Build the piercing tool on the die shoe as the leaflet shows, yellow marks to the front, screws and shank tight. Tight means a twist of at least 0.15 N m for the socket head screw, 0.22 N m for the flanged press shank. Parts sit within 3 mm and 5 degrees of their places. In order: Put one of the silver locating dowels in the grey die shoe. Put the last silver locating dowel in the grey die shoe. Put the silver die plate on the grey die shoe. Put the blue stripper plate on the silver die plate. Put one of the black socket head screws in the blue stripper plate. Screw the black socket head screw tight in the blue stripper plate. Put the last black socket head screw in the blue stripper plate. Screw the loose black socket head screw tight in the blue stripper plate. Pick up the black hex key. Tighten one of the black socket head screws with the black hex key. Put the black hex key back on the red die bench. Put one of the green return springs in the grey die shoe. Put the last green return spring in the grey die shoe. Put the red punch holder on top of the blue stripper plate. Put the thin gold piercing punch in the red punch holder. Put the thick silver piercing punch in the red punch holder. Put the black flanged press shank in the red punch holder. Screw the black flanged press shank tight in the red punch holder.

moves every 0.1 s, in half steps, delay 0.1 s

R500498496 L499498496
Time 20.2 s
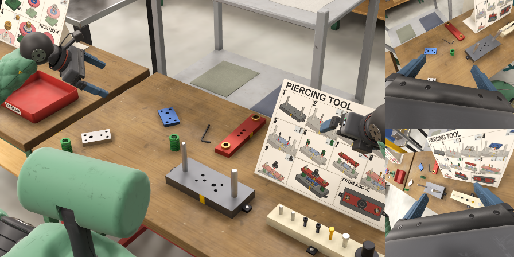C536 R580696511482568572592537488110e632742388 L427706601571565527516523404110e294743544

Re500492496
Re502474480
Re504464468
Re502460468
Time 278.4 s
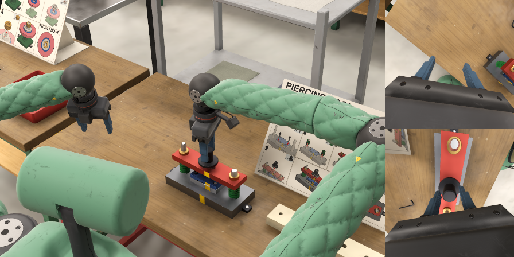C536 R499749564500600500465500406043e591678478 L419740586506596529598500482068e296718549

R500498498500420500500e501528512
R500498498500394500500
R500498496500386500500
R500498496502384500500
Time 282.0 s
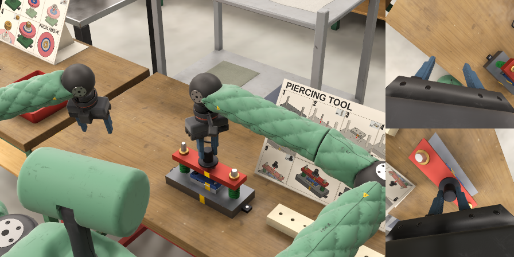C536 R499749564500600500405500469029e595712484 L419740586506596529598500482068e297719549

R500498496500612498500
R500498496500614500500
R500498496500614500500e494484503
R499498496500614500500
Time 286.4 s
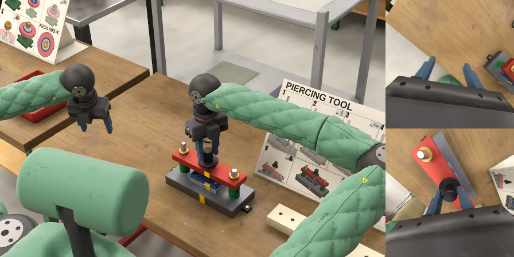C536 R499749564500600500582500557037e595698482 L419740586506596529598500482068e297719549

R500498498500384500500
R500498496500384500500
R500496496500386500500e497526510
R500496496500384500500
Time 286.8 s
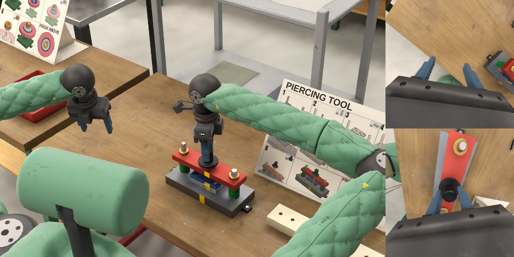C536 R499749564500600500513500599037e595703482 L419740586506596529598500482068e297719549

R500498498500384500500
R500498498500386500500
R500498498500386500500e495522509
R500498496500386500500
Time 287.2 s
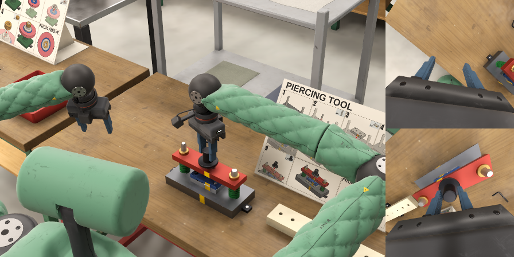C536 R499749564500600500434500575037e595707483 L419740586506596529598500482068e296718549

R500496496500386500500
R500496496500386500500
R502498498500386500500
R500498498500388500500e493514509
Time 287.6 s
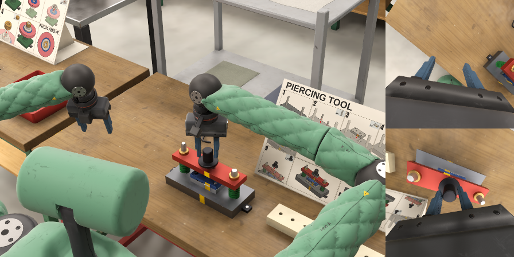C536 R499749564500600500400500503037e595710484 L419740586506596529598500482068e296718549

R500496498500386498500
R500496496500418498500
R500498496500464500500
R500498496500492500500
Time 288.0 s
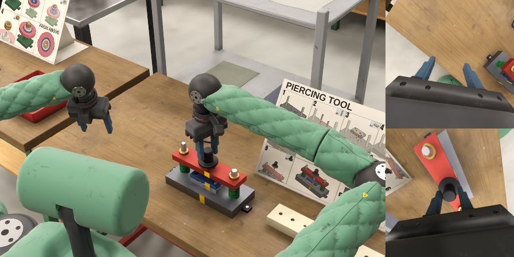C536 R499749564500600500420500440037e595712484 L419740586506596529598500482068e296719549

hold
R500496498500500500482
R502498498500510500500
R502498498500524500500
R500498496500556500500
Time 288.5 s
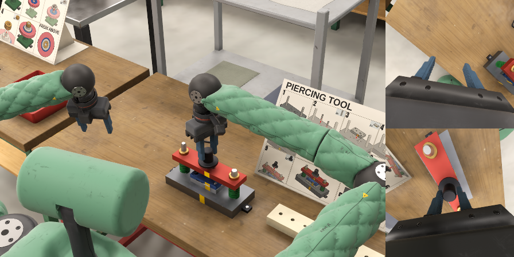C536 R499749564500600500419500441030e595713484 L419740586506596529598500482068e297719549

R500498496500590500500
R500498496500608500500
R500498496500612500500e496490503
R500498496500614500500
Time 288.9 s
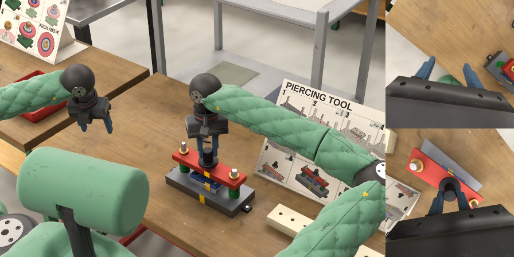C536 R500749565500600500400500494029e595711484 L419740586506596529598500482068e297719549

R499498496500614500500
R499498496500614500500e494484503
R499498496500616500500
R499498496500616500500
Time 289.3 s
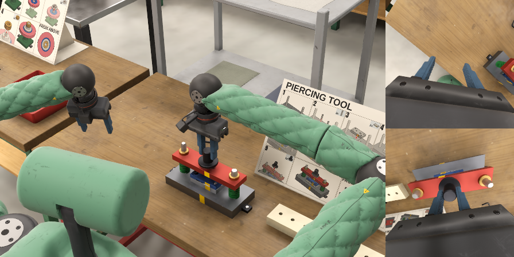C536 R500749564500600500428500569029e595707483 L419740586506596529598500482068e297719549

R499498496500614500500
R499498496500612500500
R498498498500614500500
R498498498500614500500e491480505
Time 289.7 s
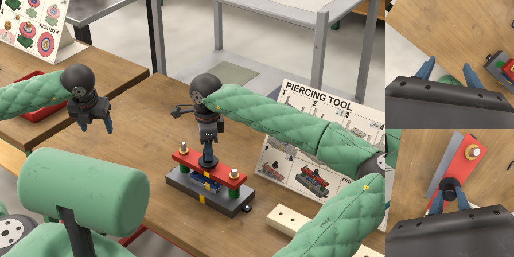C536 R500749564500600500504500600029e595704482 L419740586506596529598500482068e297719549

R498498498500616500500
R498498498500614500500
R498498498500614500500
R498498498500598500500
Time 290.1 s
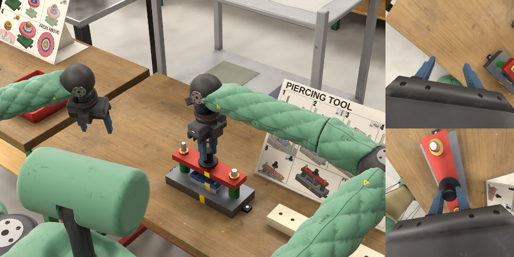C536 R500749564500600500576500565030e595699482 L419740586506596529598500482068e296719549

R498498498500580500500
R499498496500570500500e491486505
R499498496500562502500
R500498496500562500500
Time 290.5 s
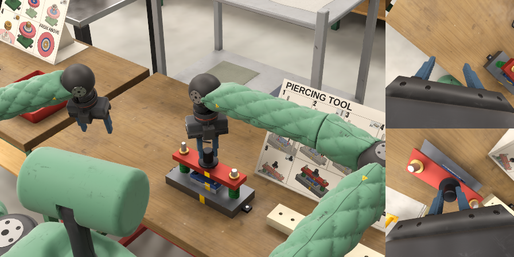C536 R499749565500600500600500510029e595695481 L419740586506596529598500482068e296719549

R499498496500562500500
R499498496502562500500
R499498496500562500500
R499498496500562500500
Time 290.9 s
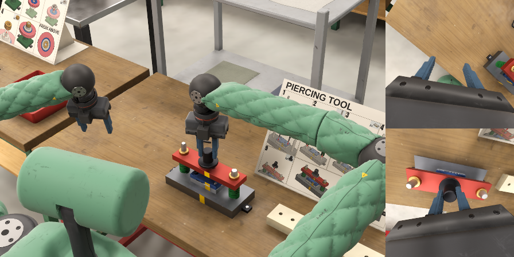C536 R500749564500600500594500467029e594692480 L419740586506596529598500482068e296719549

R498498498500564500500
R498498498500564500500e491486505
R500498498500562500500
R500496498500546500500
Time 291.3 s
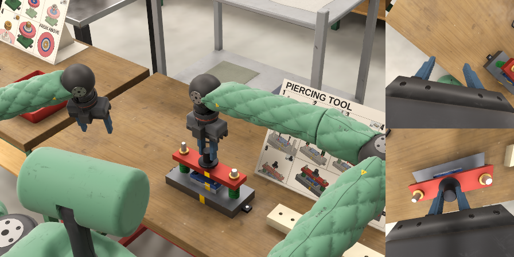C536 R500750564500600500572500430029e594689480 L419740586506596529598500482068e296719549

hold
hold
R500496498500528500500
R500496498500554500500
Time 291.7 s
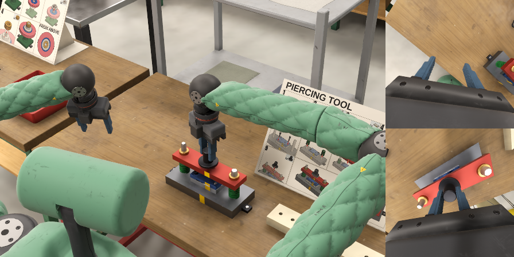C536 R500750564500600500557500418030e593687480 L419740586506596529598500482068e296718549

R498496498502566500500
R500496498502566500500
R500496498500566500500
R500496498500564500500
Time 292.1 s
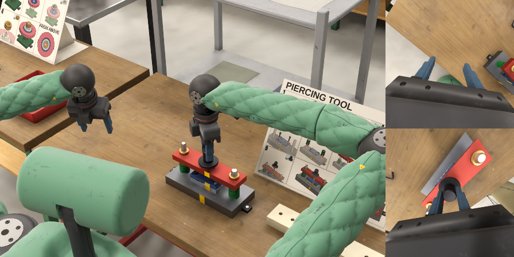C536 R499750564500600500520500402030e593684479 L419740586506596529598500482068e296718549

R500496498500540500500
hold
R502496496
hold
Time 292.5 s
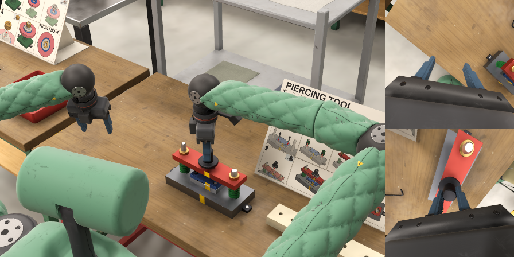C536 R499750564500600500492500400029e592682479 L419740586506596529598500482068e296718549

R502496496502504500531
hold
R502496496500504500500
hold
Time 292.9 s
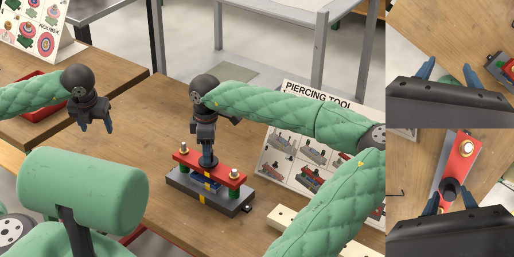C536 R499749564500600500491500400060e592682479 L419740586506596529598500482068e297718549

hold
hold
R500494498
R500470498e492488503
R507446495500498500500
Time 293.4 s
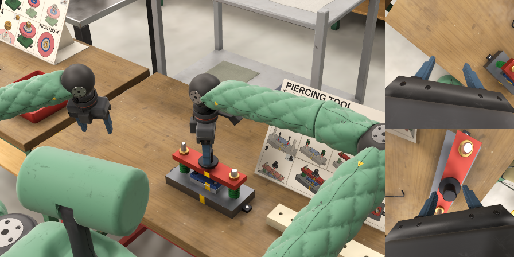C536 R499749564500600500490500400060e592682479 L419740586506596529598500482068e297718549

R539438477501482494500
R576450457501462490500
R606466445502448486500
R616486440502440484500
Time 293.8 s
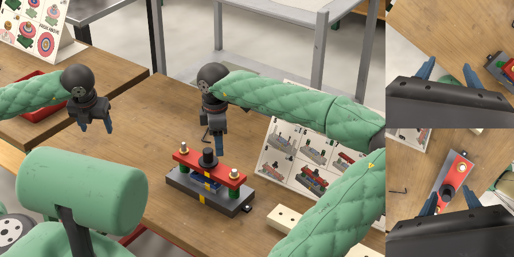C536 R510738559505600501508501400060e596677471 L419740586506596529598500482068e297718549

R620498438504438482500
R619502438506438483500e566522403
R617504438508438483500e566526393
R617504438510438485500e565532381
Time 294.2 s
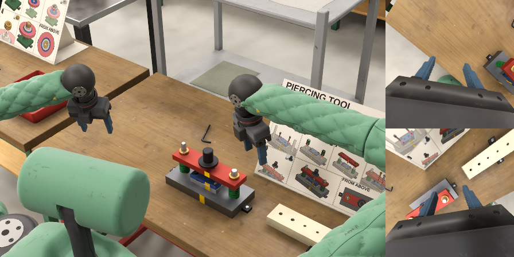C536 R535738546515598509551501414060e611680451 L419740586506596529598500482068e296719549

R614504440510440487500e559540378
R610504443511444489500e554544374
R597504450509454491500
R580502457507466495500
